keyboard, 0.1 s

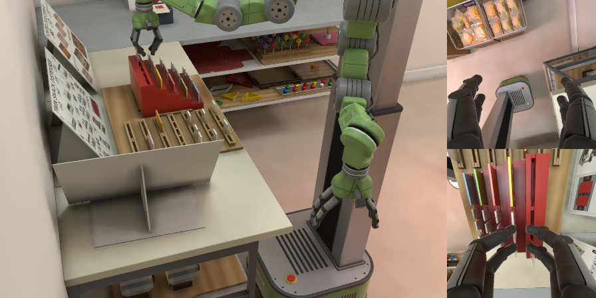R -263 808 1679, -1 100 0, -95 -1 -32, 16, tips 19 -16 147, 18 16 146, -18 16 147, -18 -16 146. L 320 901 925, 0 100 0, -100 0 1, 126, tips 18 74 147, 18 -74 147, -18 -74 147, -18 74 147. Base. Camera 1872, 1 60 80, 100 -2 0

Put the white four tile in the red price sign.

R> d15 f4 s18 x1
